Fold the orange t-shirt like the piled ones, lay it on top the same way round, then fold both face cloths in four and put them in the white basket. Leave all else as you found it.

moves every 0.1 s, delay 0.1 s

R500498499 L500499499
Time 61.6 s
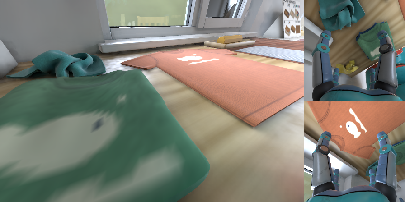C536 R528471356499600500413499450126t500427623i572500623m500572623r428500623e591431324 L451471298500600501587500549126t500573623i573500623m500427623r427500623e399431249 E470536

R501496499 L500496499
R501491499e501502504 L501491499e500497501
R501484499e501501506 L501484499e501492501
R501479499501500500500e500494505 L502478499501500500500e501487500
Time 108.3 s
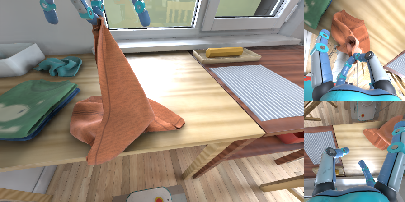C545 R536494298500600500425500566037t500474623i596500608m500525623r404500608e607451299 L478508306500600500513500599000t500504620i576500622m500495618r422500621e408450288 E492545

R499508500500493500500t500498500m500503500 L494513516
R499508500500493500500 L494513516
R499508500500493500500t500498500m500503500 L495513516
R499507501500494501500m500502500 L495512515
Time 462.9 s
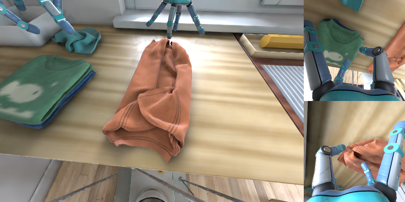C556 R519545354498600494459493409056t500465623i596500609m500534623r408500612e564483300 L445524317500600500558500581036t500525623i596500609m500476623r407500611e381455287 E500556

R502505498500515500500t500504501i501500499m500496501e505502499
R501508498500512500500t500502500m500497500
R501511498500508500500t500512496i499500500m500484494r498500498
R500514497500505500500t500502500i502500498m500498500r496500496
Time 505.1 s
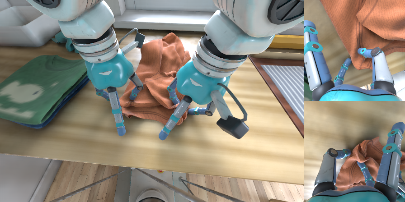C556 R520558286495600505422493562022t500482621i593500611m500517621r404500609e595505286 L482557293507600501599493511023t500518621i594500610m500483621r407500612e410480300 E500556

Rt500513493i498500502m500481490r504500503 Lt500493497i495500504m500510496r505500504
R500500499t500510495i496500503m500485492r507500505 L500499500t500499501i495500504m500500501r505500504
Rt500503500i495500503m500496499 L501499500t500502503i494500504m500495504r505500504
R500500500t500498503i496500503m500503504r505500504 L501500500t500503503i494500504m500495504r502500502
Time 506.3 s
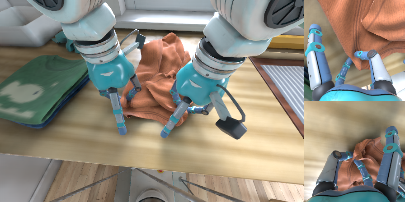C556 R520558286494600505422493562005t500489621i587500616m500507619r414500616e595506286 L482557293507600501599493511009t500510620i589500614m500487622r408500613e411481300 E500556

Rt500493502i507500494m500511504r493500494 Lt500509503i506500495m500494501r497500497
Rt500492502m500512504r493500494 Li506500496m500494501r495500495
R500501500t500492502i505500495m500512504 Lt500509502m500494501
Rt500492502m500513504 Lt500509503
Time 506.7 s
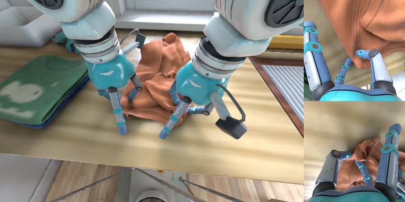C556 R520558286494600505422493562013t500485622i591500613m500512620r405500610e595506286 L482557293507600501599493511018t500514621i595500609m500483622r409500613e411481300 E500556

R500500500t500493502m500512504 Lt500509503m500495502
Rt500493502m500512504
Rt500501500m500501501 L500501499t500501501m500501500
Rt500509497i502500498m500489496r503500503 L500501499t500493498i497500503m500510496r498500498
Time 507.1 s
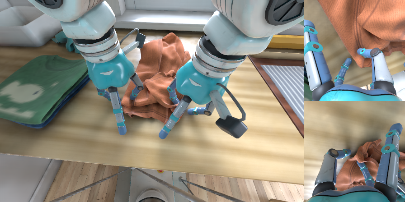C556 R520558286494600505422493562025t500480623i592500612m500519622r404500608e595506286 L483557293507600501599493511024t500519622i596500608m500481623r408500612e411481300 E500556

Rt500518491i501500500m500478488r505500504 L500500499t500486494i495500504m500520490r501500500
Rt500521487i498500502m500472481r505500504 Lt500484491i495500504m500523486r503500502
Rt500513493i495500503m500482489r505500504 L500500499t500489494i495500504m500516491r503500503
R499499499t500508496i495500504m500487493r505500504 L501500499t500493497i495500504m500510495r502500502
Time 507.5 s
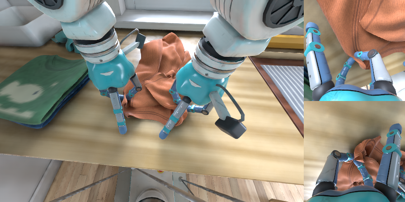C556 R520558286495600505422493562000t500492618i591500613m500506616r408500612e595506285 L482557293507600501599493511002t500509618i591500612m500494617r412500616e411481300 E500556

R499500500i494500504m500489494r505500504 L501500500t500494498i495500504m500508496r501500501
Rt500507497i494500504m500491495r506500504 L500501500t500495498i494500504m500506497r502500501
R500501499t500505499i496500502m500495499r506500504 L500501499t500497500i495500504m500503500
R500501499t500503500i497500502m500498501r505500503 Lt500499501m500500501
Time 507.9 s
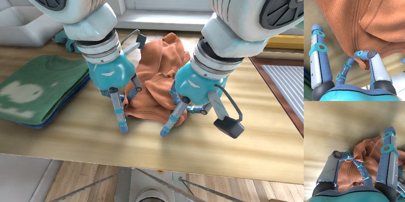C556 R520559286495600505422493562000t500491620i584500618m500505617r414500617e595506286 L483558293507600501599493511002t500509619i586500617m500494618r415500617e411481300 E500556

Rt500501501i497500501m500500502r504500502 Lt500501501i497500501m500499502r502500501
Rt500500501i498500501m500501502r502500501 Lt500502502i501500499m500498502
Rt500499501i500500499m500502502r499500499 L500500499i503500498r501500500
R500501500t500497501i508500495m500504502r493500495 Lt500504502i508500495m500497501r494500496
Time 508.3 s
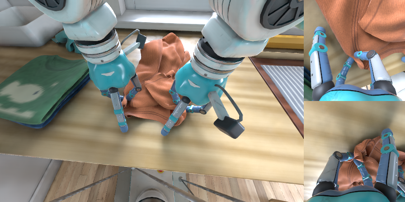C556 R519559286494600505422493562001t500492621i580500620m500506619r419500619e595506286 L483557293507600501599493511004t500508620i583500618m500491621r417500618e411481300 E500556

Rt500496502i511500493m500506504r489500492 L500501500t500505503i510500492m500495502r487500490
R500501500t500496502i511500492m500507504r488500491 L501501500t500506504m500495503r489500492
R500501500t500499501i509500493m500503502r491500493 Lt500502502i506500495m500502500r493500494
R499501500t500506497i503500498m500494497r498500499 Lt500495497i503500497m500513493r500500501
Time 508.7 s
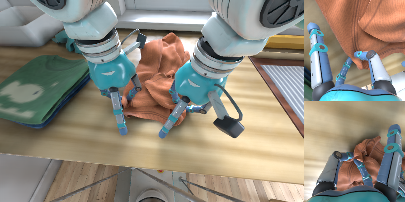C556 R519558287494600505422493562003t500490621i591500613m500507620r408500612e595506286 L483557293507600501599493511008t500509621i591500613m500488622r406500611e411481300 E500556

Rt500511494i496500503m500487492r503500502 L501501499t500488493i499500500m500523486r505500504
R500500500t500512493i495500504m500486491r505500504 Lt500490494i495500504m500518488
Rt500517489i495500504m500479484r505500504 Lt500485490i495500504m500525481r505500504
R500500500t500519486i494500504m500476480r506500504 Lt500484489i495500504m500526480r506500504
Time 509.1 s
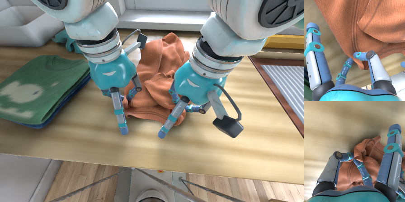C556 R519558287494600505422493562000t500492621i590500614m500506619r409500613e594506286 L483557293507600501599493511002t500507620i591500613m500492621r410500613e412481300 E500556

R499500500t500523481m500471473r506500504 Lt500479483i494500504m500532470r506500504
R499501500t500524480i494500504m500470471r506500504 L501500499t500477481i494500504m500534467r506500504
Ri494500503r506500503 Li495500503r506500503
R500500500t500524480i494500503m500470471r506500503 L500501499i496500502r506500503
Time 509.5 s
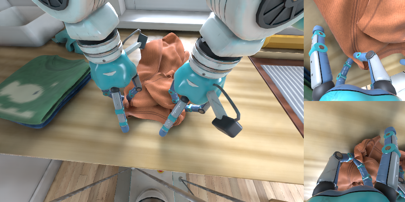C556 R519559287495600505422493562000t500493620i584500618m500505618r416500617e594506286 L484557293507600501599493511000t500506619i584500618m500492621r416500618e412481300 E500556

Rr506500503 Li497500502m500534466r505500503
Ri495500502 L500500499i497500502r505500502
Rr503500502 Li497500501r504500502
R499501500r503500502 Li499500500
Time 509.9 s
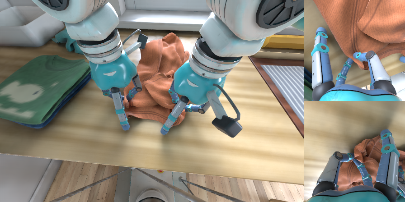C556 R519559287494600505422493562000t500493620i577500621m500505618r422500620e594506286 L483557293507600501599493511000t500506619i580500620m500492621r423500621e412481300 E500556

L501501499
Li498500501
R500500500 Li497500501
hold
L500500500i498500501
hold
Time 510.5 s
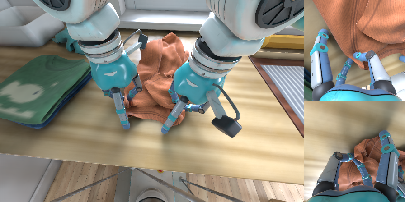C556 R519559287495600505422493562000t500493620i576500621m500505618r424500622e594506286 L484557293507600501599493511000t500506619i576500621m500492621r425500622e412481300 E500556

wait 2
R500497500 L500497499
R500494500 L500494499
R500489500 L500490499
R500486499 L500486499
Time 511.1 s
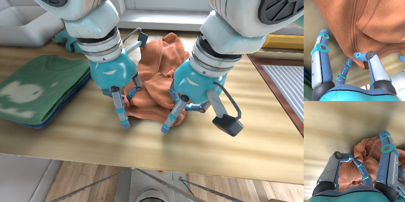C556 R519558287494600505422493562000t500493620i576500621m500505618r424500622e594505286 L484557293507600501599493511000t500506619i576500622m500492621r425500622e412480300 E500556

R500482499 L500482500
R500480500 L500480500
R500479500 L500480500
R500480499 L500480499
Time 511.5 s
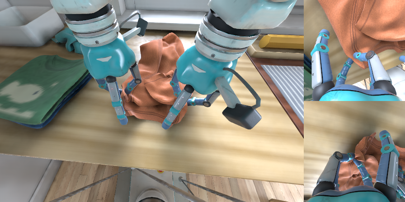C556 R519551287494600505422493562000t500493620i576500621m500505618r425500622e594503288 L484550293507600501599493511000t500506619i576500622m500492621r425500622e411476301 E500556

R500482500 L500482500
R500484500 L500485500
R500487499 L500488499
R500491499 L500491499
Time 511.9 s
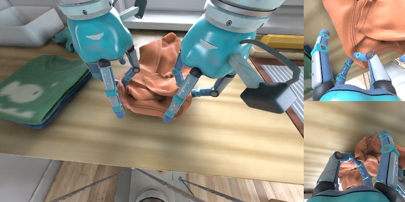C556 R519543287494600505422493562000t500493620i576500621m500505618r425500622e593499290 L484543293507600501599493511000t500506619i576500622m500492621r425500622e410472302 E500556

R500495499 L500494499
hold
hold
hold
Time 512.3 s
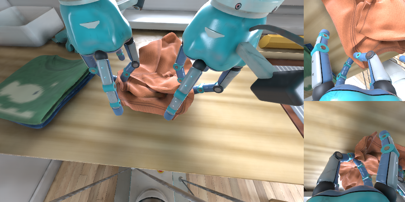C556 R519541287494600505422493562000t500493620i576500621m500505618r425500622e593498291 L484540293507600501599493511000t500506619i576500622m500492621r425500622e410470302 E500556

R500494500 L500495500
R500489501501499500500 L500490501
R501485502 L501484502501500499500
R501481502501499500500 L501481502
R501477503e501480509 L501477503501500500500
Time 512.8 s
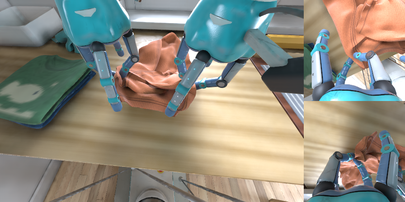C556 R519538287494600505421492561000t500493620i576500621m500505618r425500622e593496292 L484537293508600502599492511000t500506619i576500622m500492621r425500622e410468302 E500556

R501475504501499501500e502471511 L501474504502500500500
R501474505501499501500e502474509 L501473504
R502473506501498500500 L501473505501500499500
R502473507501498500500 L501474506502500499500
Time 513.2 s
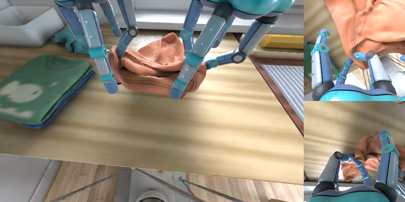C556 R519527289493600507421490560000t500493620i576500621m500505618r425500622e594486296 L484526295508600504599492511000t500506619i576500622m500492621r425500622e409461302 E500556

R502475507502499500500e502476505 L501475507
R502475507e503470505 L502475507501500500500
R501475508501499500500e503473504 L502474508502500499500
R501476509501498501500 L501475508
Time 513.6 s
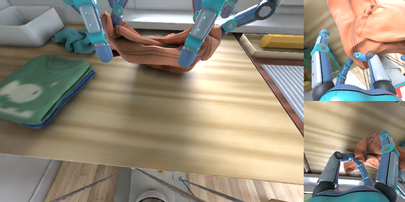C556 R520516293493599509419489558000t500493620i576500621m500505618r425500622e595476298 L485516298509599506599491511000t500506619i576500622m500492621r425500622e408455301 E500556

R501476509502498500500 L501476508502500500500
R502475509503499500500 L502476509502500500500
R502476510503499500500 L502476509503500499500e500483497
R502476511503499500500 L502476510503500499500
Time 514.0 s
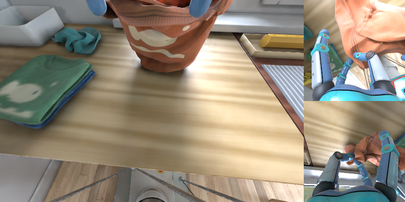C556 R521506297492599511418487556000t500493620i576500621m500505618r425500622e595468298 L485505302510599509599489510000t500506619i576500622m500492621r425500622e408449300 E500556

R502476512503499500500e502477499 L502476512503499500500
R502477513503500500500e505473498 L502476513503500500500
R502477514503500500500e502477498 L502476514503500499500
R502477515503499500500 L502476514503500499500
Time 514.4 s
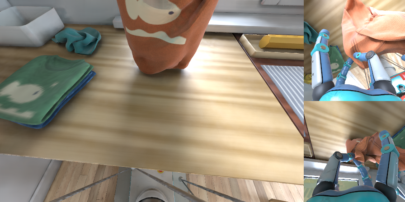C556 R522496302492599515418485555000t500493620i576500621m500505618r425500622e597459298 L486496307511599513599488510000t500506619i576500622m500492621r425500622e408443299 E500556

R502477515503499500500 L502477515503500500500
R502478515503499500500 L503478515503500500500
R502478516503499499500 L503479515503500499500
R502478517503499499500 L502479516503500499500
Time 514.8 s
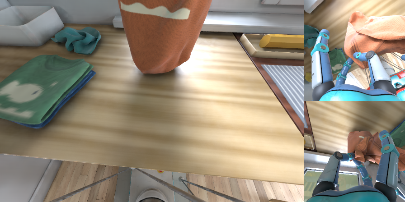C556 R523487309492598519417483553000t500493620i576500621m500505618r425500622e597452297 L487486314511598517599487510000t500506619i576500622m500492621r425500622e409438298 E500556

R502479517503499500500 L502479517503500500500
R503480517504499500500 L502480517503500500500
R503482517504499500500 L503481516503500499500
R502482518503499500500e500486497 L502482517503500499500
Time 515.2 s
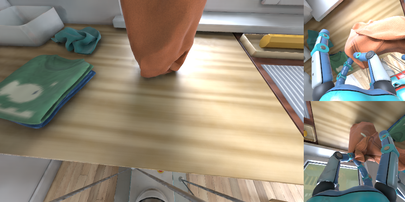C556 R524478317492597523416481551000t500493620i576500621m500505618r425500622e597448297 L488477322512597521599486509000t500506619i576500622m500492621r425500622e411435298 E500556

R502482518503499500500e501480495 L502482518504500500500
R502482518504500499500e500483496 L502482518504500500500
R502483518504500499500 L503483517504500500500
R502483520504499499500 L502483519504500500500
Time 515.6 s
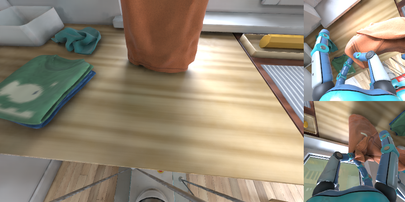C556 R525471325492596528415479549000t500493620i576500621m500505618r425500622e596441295 L490470330513596525598484508000t500506619i576500622m500492621r425500622e414433298 E500556

R503483521504499500500 L502484520504500500500
R503484521503499500500 L503484520503500499500
R503484521503499499500 L503485520503500499500
R502485522504500499500 L503485521504500500500
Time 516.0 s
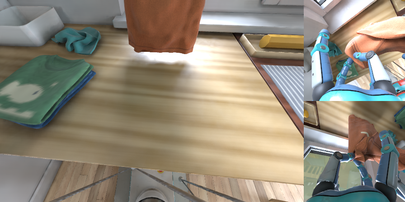C556 R526464335492594532415477547000t500493620i576500621m500505618r425500622e594439295 L491464339514595530598484507000t500506619i576500622m500492620r425500622e418431298 E500556

R502486522504500500500 L503486521504500500500
R503487522504499500500 L503487521504500500500
R503488522504499499500 L502488522504500500500
R502489522504499499500 L502488522504500499500
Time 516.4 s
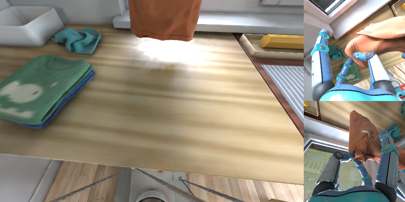C556 R528458345493593537414476545000t500493620i576500621m500505618r425500622e591437296 L492458348514593534598483507000t500506619i576500622m500492620r425500622e423429298 E500556

R502490523504500500500 L502489522504500499500
R502491523503500500500 L502491523503500500500m500534467
R502491523503500500500 L502492523503500500500
R501492521503500500500 L502493521503500500500
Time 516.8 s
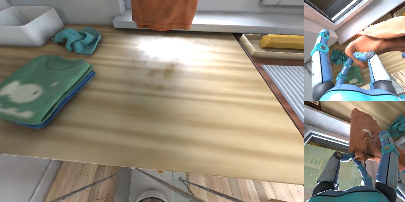C556 R529455355493591541414474543000t500493620i576500621m500505618r425500622e587435297 L493454359514591538598482506000t500506619i576500622m500492620r425500622e430429298 E500556

R501494518503500500500 L501494518503500500500
R501496513 L501495513503500500500
R502497510502500499500 L501497509
R500497505 L500498505
